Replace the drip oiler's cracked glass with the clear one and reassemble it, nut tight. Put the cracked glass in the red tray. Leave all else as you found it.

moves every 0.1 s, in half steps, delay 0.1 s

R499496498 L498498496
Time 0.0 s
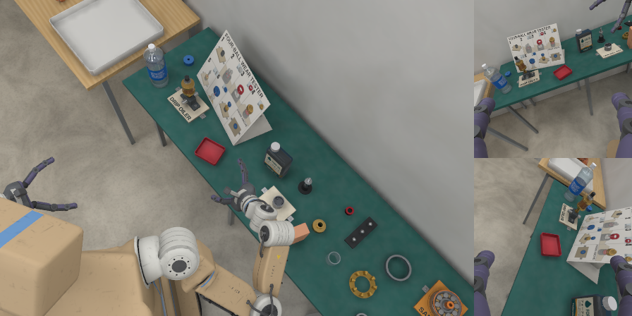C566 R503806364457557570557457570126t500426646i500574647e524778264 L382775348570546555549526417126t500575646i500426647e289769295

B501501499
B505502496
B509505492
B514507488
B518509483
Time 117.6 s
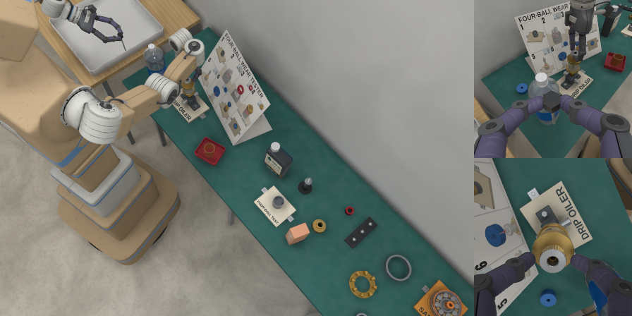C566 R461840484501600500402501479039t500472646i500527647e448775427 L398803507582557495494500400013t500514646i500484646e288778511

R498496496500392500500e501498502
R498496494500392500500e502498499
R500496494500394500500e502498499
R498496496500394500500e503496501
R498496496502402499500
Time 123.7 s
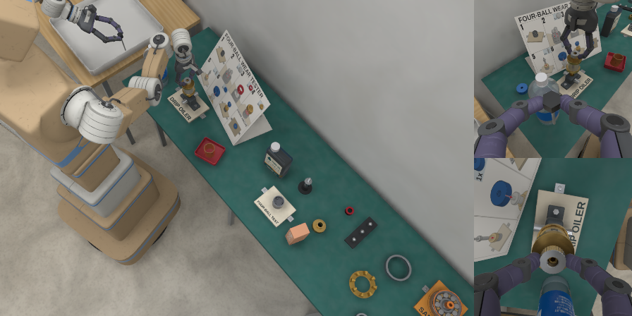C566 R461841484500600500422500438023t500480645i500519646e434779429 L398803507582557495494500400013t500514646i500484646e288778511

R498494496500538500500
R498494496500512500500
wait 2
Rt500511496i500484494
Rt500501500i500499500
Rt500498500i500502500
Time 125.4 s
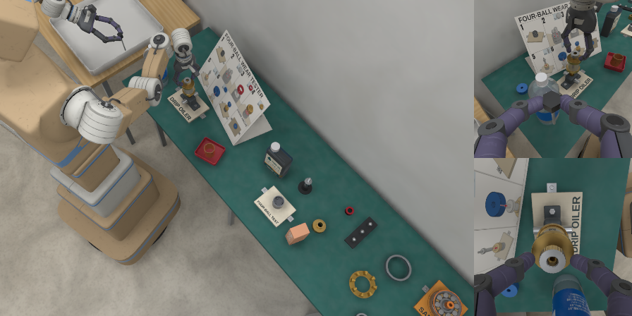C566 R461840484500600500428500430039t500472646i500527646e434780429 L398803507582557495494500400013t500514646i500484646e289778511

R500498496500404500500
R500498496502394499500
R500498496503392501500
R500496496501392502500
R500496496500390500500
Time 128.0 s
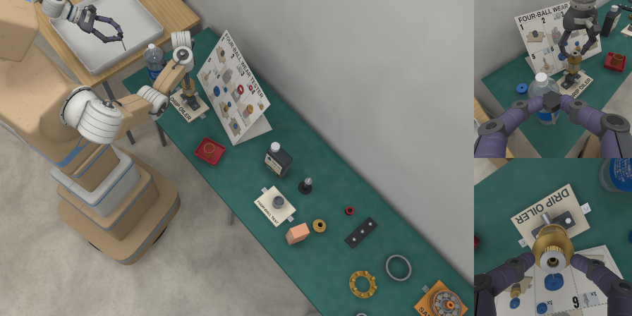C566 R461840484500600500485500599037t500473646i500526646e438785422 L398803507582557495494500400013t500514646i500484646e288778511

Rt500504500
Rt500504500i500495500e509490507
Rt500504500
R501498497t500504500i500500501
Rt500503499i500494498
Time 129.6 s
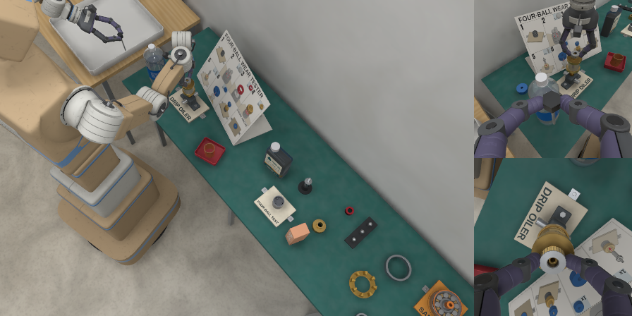C566 R461841484500600499550501587023t500480645i500519646e437787421 L398803507582557495494500400013t500514646i500484646e288778511

R498496496500590500500
R498496496500590500500
R498496496500588500500
R498496496500590500500
R498498496499588498500
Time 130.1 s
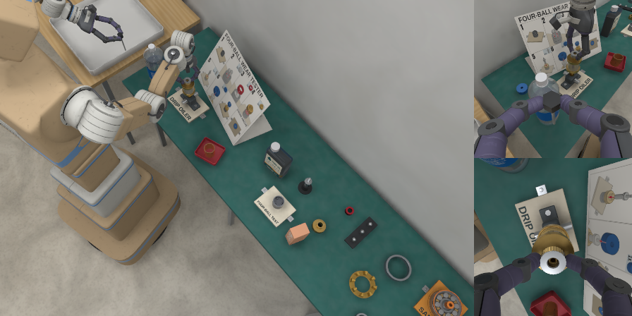C566 R461841484499600500598501518023t500480645i500520646e436788420 L398803507582557495494500400013t500514646i500484646e288778511

R499498498499582498500
R499496498500576500500
R499496498502572499500
R498498496500566500500
R498498496500560500500
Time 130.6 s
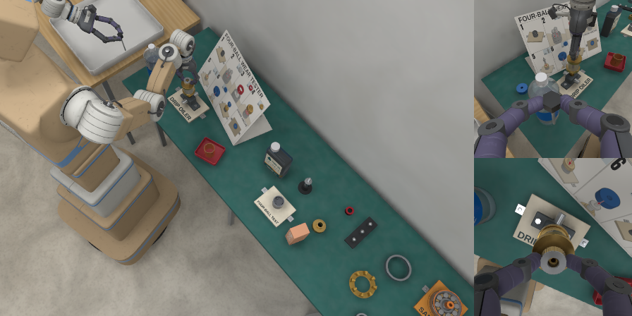C566 R461841484500600500586500449023t500480645i500520646e436787421 L398803507582557495494500400013t500514646i500484646e288778511

R498498494500552500500
R494498492498544501500
R495498493498540501500
R498498494500532500500
R498498496500522500500
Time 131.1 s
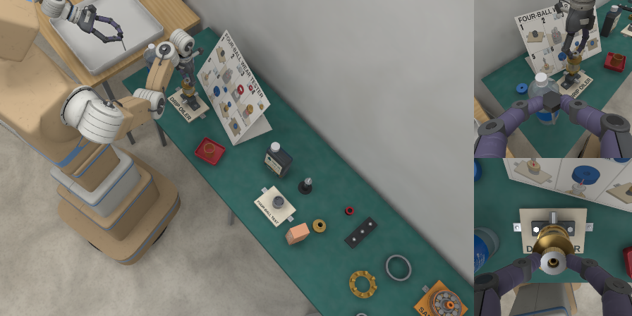C566 R461841484500600500556500417022t500481645i500520646e436786422 L398803507582557496494500400013t500514646i500484646e288778511

hold
hold
R498498496500514500500t500523490i500464481
R498498496500528500500t500529485i500456473
R498498496500536500500t500530484i500455471
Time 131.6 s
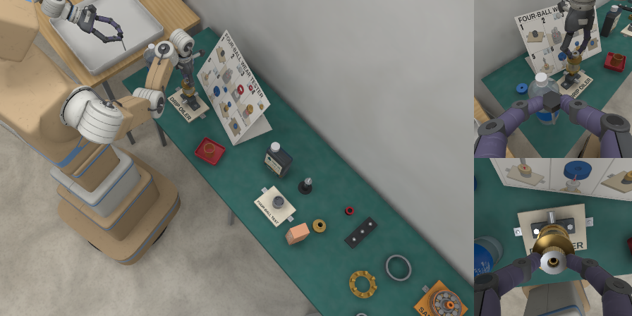C566 R461841484500600500545500411023t500480645i500520646e436786422 L398803507582557495494500400013t500514646i500484646e288778511

R498498496500538500500
R496498495500534500500t500530484
R496496495500530500500
R498496496500518500500
hold
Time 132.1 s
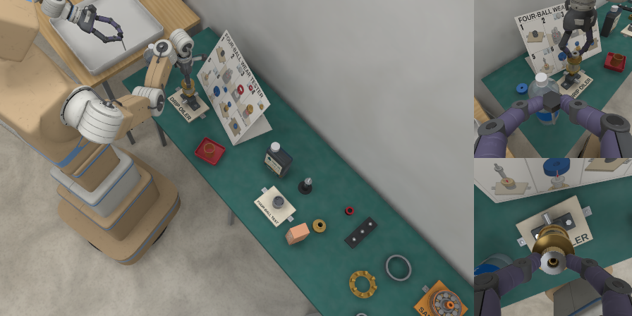C566 R461841484500600500518500402022t500481645i500519646e436785424 L398803507582557495494500400013t500514646i500484646e288778511

hold
Rt500516493i500475489 L517498493500504500500
R498494496t500501500i500499500 L536500487500508500500
Rt500498500i500502500 L564502478500514500500
R501494497t500496500i500503500 L588504472500518500500
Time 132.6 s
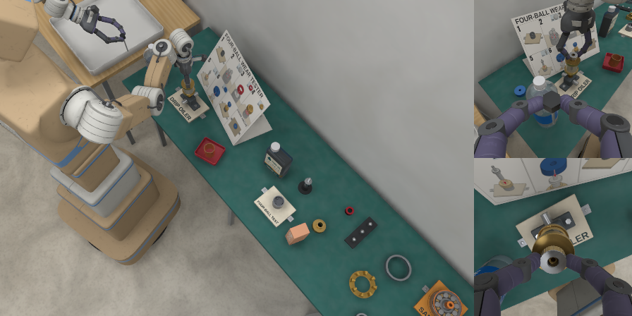C566 R461841484500600500517500402025t500479645i500521646e436785424 L404804505581557492490500401013t500514646i500484646e297779512

R501484497t500492500i500508500 L601508467500518500500
R504470494502500499500t500492501i500509500 L605512461502516499500
R524460484510496494500i500506500 L608516457502512499500
R547456472521490489500 L605520456500506500500
R567464459532486484500 L602522453
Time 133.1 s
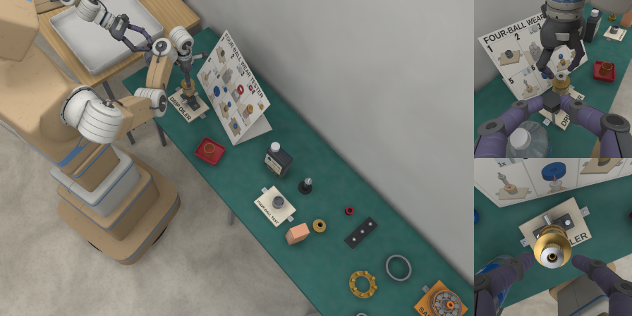C566 R464834482504600506519505402043t500470646i500530646e441788417 L432808496579557479475500403013t500514646i500484646e326779508

R580474454541486479500 L599522452502500499500
R582474453545486473500 L598518455e593476459
R573472457543488469500 L586514462
R551480466532492472500 L554518478
R531488476519496477500 L522522491
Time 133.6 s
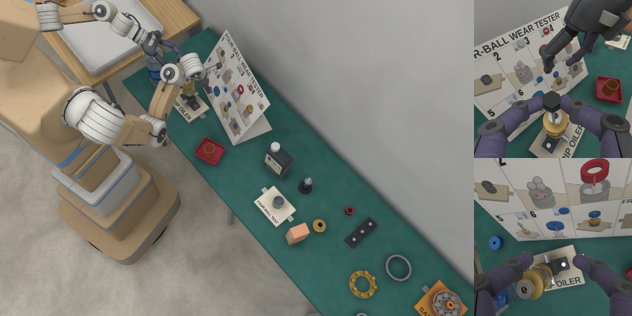C566 R485826472521587544536535413043t500470646i500530646e430800402 L458814484579557479474500403013t500514646i500484646e347774497

R514494488509498485500 L506514498
L500504500500500500500
hold
L497496499
hold
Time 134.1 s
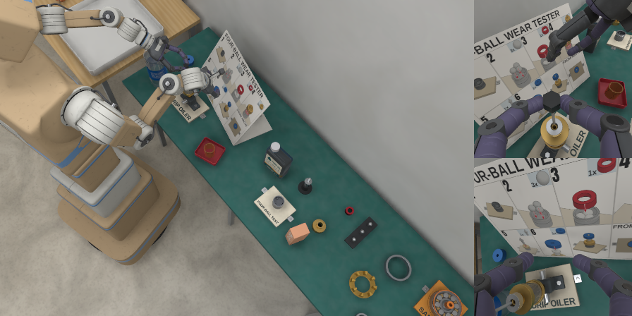C566 R489826470527582549540537416043t500470646i500530646e425800402 L460817484579558479474500403013t500514646i500484646e349774495

hold
R496496500 L494496500
R494496502 L492496501
hold
hold
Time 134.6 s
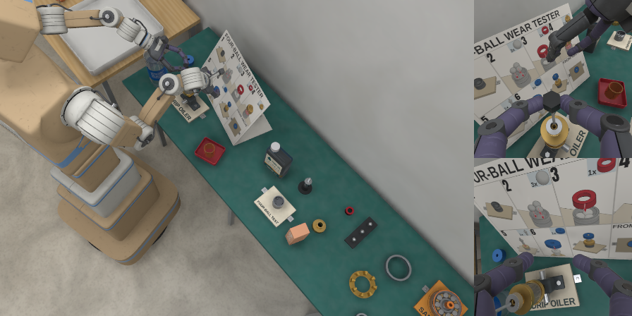C566 R488826470527583549540537416043t500470646i500530646e426800402 L460817484579558479474500403013t500514646i500484646e348775496

hold
L497502499
L497508499503500501500
L497510499
L496510500501500502500
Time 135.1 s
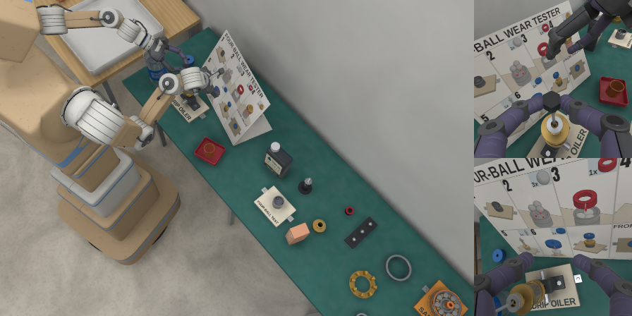C566 R488826470527583549540537416043t500470646i500530646e426800402 L460819484579558480474501403013t500514646i500484646e349775495

L495512498
L497516497
L497526497
L496538500
L496542500
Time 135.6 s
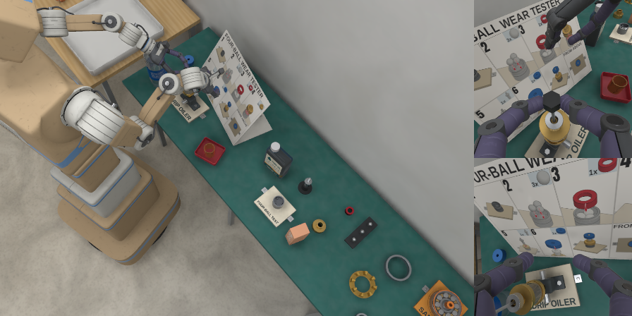C566 R488826470527583549540537416043t500470646i500530646e426800402 L460826484578559479474500403013t500514646i500484646e350776493

L496544500
L497534499
L497524499
L496518500
L496512500
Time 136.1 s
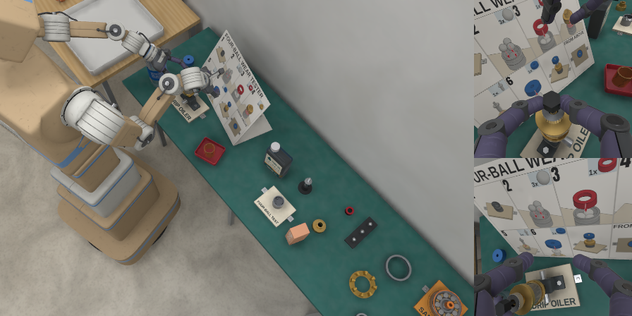C566 R488826470527583549540537416043t500470646i500530646e426800402 L460835484578559479474501403013t500514646i500484646e352776489

L495504498
hold
L496498500
hold
hold
Lt500491497i500514495
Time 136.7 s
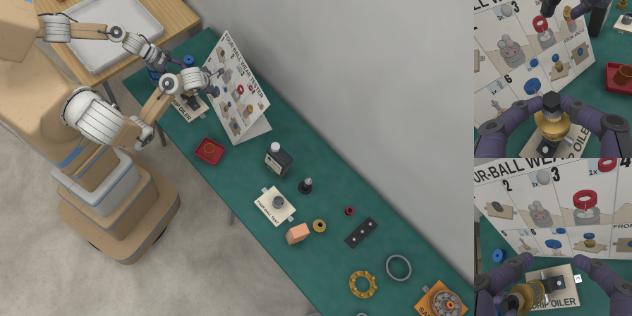C566 R488826470527583549540537416043t500470646i500530646e426800402 L460837484578559480474501403014t500514646i500484646e353776488

L497496499t500497499i500505499
Lt500501500i500499500
L495494498t500503500i500497500
L489486500t500504500i500495500
L481476501t500516500i500485500
L466462508t500514500i500488500
L453450511i500492500e446514546
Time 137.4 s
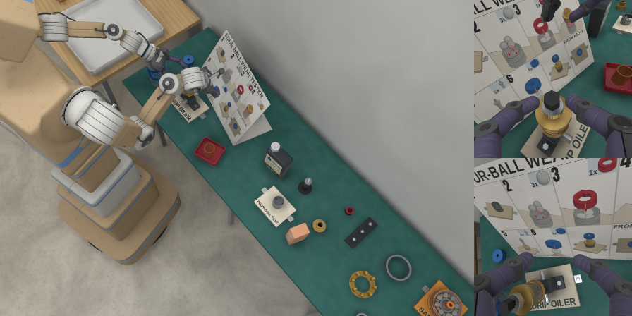C566 R488826470527583549540537416043t500470646i500530646e426800402 L456832485578559480475501403040t500529646i500472646e346779492

L446444512t500502500
L449444513
L463456509
L476470504
L487484501
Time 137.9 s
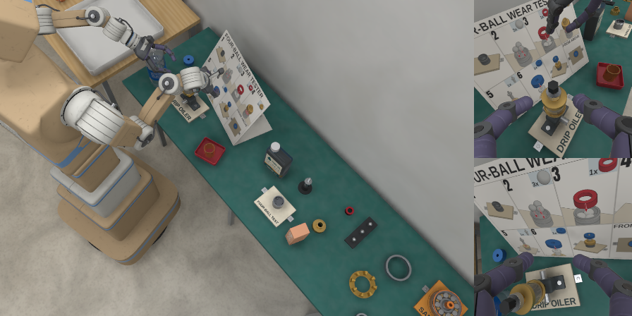C566 R488826471528583549540537416043t500470646i500530646e426801402 L445820488578559480475501403045t500531646i500470646e334781501

hold
hold
hold
hold
L499496498
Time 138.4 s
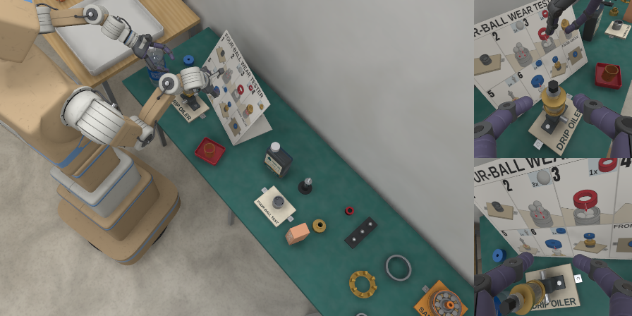C566 R488826471527583549540537416043t500470646i500530646e426801402 L445820488578559480474501403045t500531646i500470646e334781501

hold
hold
L499498498
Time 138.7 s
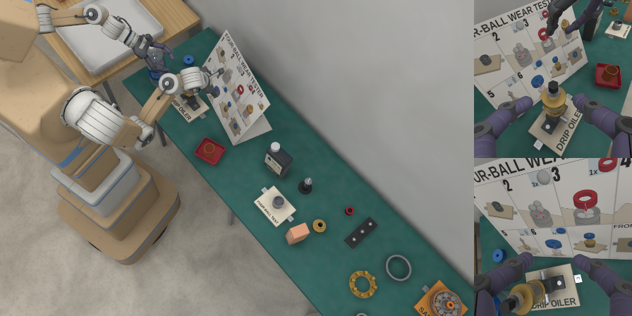C566 R488826471528583549540537416043t500470646i500530646e426801402 L445820488578559480474500403045t500531646i500470646e334781501

done
